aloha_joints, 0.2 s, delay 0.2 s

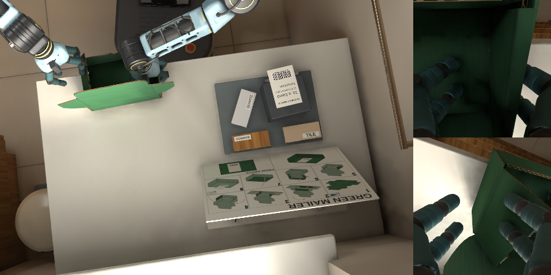R joints 33 54 -55 112 58 -72 -72, 436 -185 917, 17 22 -96, -52 85 10, 47, tips 19 -31 131, 19 31 131, -19 28 131, -19 -31 131. L joints 49 14 -85 78 51 -82 -12, 413 31 820, -1 7 -100, -20 98 7, 47, tips 19 31 131, 19 -32 131, -19 -31 131, -19 31 131. Torso joints 811. Base. Camera 752 208 2134, -12 0 -99, -3 100 0
[0.856, 0.245, -1.475, 1.363, 0.886, -1.423, -0.209, 0.42, 0.019, 0.031, 0.131, 0.019, -0.032, 0.131, -0.019, -0.031, 0.131, -0.019, 0.031, 0.131, 0.582, 0.942, -0.968, 1.956, 1.009, -1.255, -1.255, 0.42, 0.019, -0.031, 0.131, 0.019, 0.031, 0.131, -0.019, 0.028, 0.131, -0.019, -0.031, 0.131, 0.811, 0.000, 0.000, 0.000]

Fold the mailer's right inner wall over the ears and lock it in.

[0.853, 0.225, -1.485, 1.326, 0.882, -1.424, -0.213, 0.50, 0.019, 0.032, 0.131, 0.019, -0.041, 0.132, -0.019, -0.035, 0.132, -0.019, 0.031, 0.131, 0.601, 0.858, -0.994, 1.908, 0.969, -1.333, -1.138, 0.42, 0.019, -0.032, 0.131, 0.019, 0.032, 0.131, -0.019, 0.034, 0.132, -0.019, -0.031, 0.131, 0.810, 0.000, 0.000, 0.000]
